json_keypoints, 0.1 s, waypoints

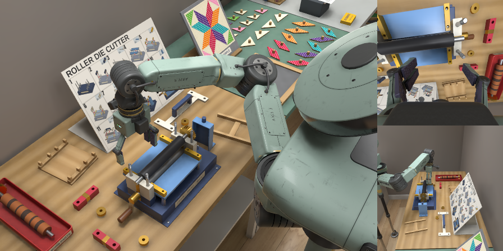R 642 33 170, -1 0 -100, 13 99 0, 98. Base. Camera 59 607 1022, 42 -60 -68, -81 -58 1
{"arm": {"points": [642.5, 33.1, 289.7, 634.0, -25.2, 169.6, 649.5, 92.2, 169.9]}, "base": [0.0, 0.0, 0.000]}

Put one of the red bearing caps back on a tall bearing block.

{"arm": {"points": [658.7, 53.9, 280.7, 677.5, -2.0, 160.6, 640.3, 110.4, 160.8]}, "base": [0.1, 0.4, 0.000]}
